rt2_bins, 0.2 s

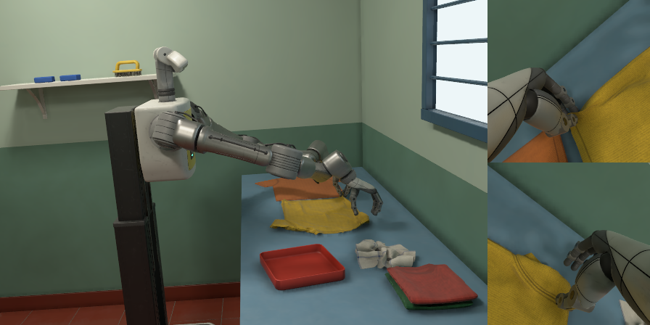R 779 -33 858, 0 0 -100, 100 -1 0, 51, tips 13 17 134, 25 84 136, 7 85 135, -12 85 131. L 763 300 832, 0 0 -100, -100 9 0, 0, tips 18 -45 133, 25 -60 135, 6 -60 135, -11 -55 131. Base. Camera 336 -1795 1482, -1 98 -22, 100 -1 -7

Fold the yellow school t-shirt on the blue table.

0 130 129 120 128 128 128 129 128 128 128 128 128 128 128 128 128 128 128 128 128 128 128 128 128 128 254 128 128 128 128 128 128 128 128 128 128 128 128 128 128 128
